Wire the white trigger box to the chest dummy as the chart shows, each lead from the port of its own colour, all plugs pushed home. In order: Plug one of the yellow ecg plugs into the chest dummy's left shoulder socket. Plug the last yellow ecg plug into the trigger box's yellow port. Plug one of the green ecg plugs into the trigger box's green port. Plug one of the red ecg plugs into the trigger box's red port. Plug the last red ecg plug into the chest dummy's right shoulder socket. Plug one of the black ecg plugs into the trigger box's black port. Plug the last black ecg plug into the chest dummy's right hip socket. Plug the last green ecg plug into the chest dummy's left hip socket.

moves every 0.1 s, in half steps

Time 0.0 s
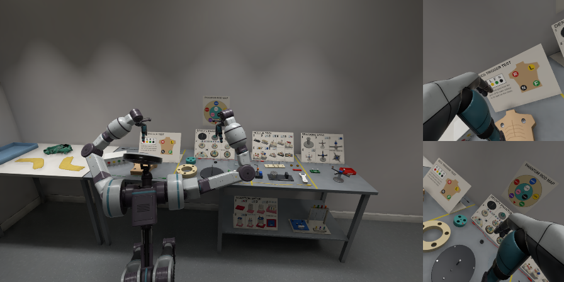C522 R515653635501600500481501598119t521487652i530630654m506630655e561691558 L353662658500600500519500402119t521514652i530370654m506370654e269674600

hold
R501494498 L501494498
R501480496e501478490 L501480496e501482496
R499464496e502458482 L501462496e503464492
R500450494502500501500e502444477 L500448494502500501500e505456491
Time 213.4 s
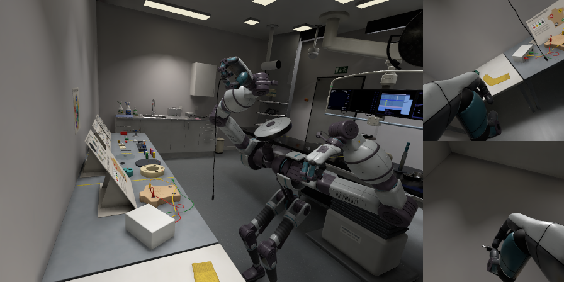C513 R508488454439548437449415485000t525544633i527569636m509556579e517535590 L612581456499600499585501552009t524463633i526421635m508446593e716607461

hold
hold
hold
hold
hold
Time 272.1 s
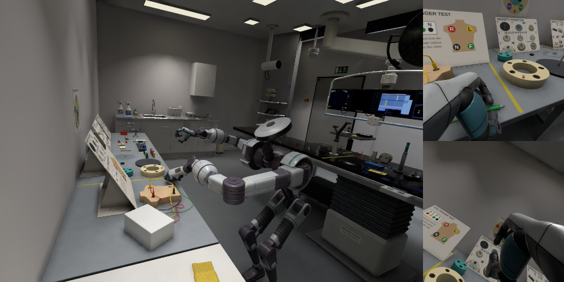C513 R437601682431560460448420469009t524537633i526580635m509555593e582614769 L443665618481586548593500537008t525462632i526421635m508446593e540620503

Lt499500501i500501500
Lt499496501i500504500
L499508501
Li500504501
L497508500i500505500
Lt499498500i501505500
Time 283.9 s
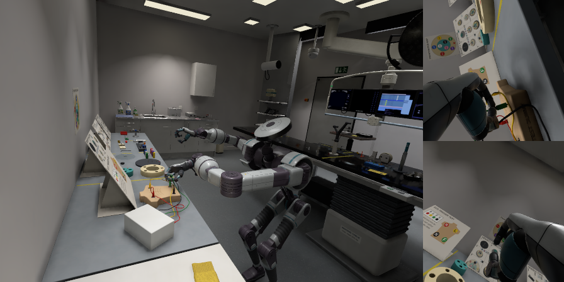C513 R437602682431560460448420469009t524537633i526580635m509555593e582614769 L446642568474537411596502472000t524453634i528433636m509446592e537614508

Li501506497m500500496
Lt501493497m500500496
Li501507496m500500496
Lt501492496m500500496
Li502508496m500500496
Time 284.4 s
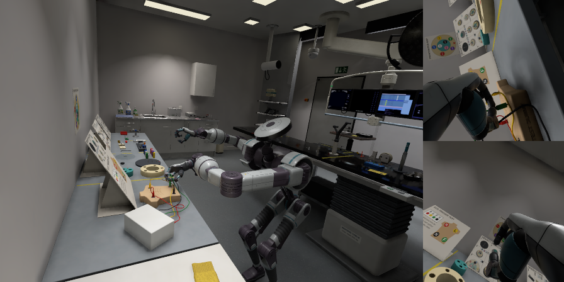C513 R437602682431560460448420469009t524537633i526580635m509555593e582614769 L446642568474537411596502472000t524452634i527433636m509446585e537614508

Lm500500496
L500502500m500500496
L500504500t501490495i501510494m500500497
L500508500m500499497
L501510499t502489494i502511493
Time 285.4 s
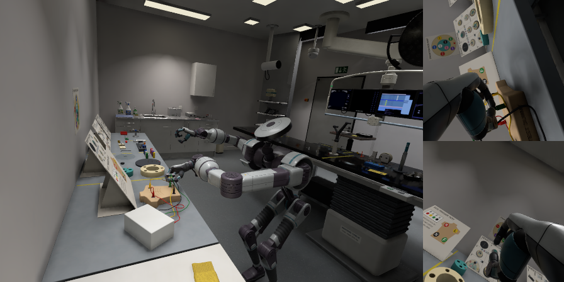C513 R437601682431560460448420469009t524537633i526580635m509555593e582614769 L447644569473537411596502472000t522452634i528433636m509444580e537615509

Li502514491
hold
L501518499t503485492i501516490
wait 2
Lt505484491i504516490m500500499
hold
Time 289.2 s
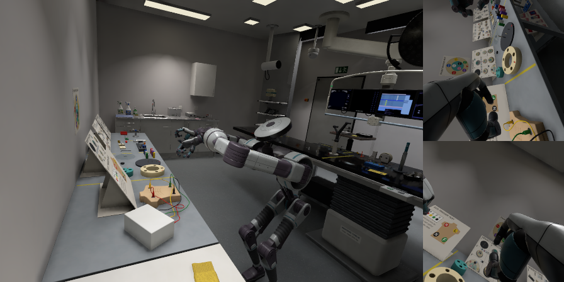C513 R437602682431560460448420469009t524537633i526580635m509555593e582614769 L458611601461566436586501449010t524463633i526421635m509446593e540575514

done
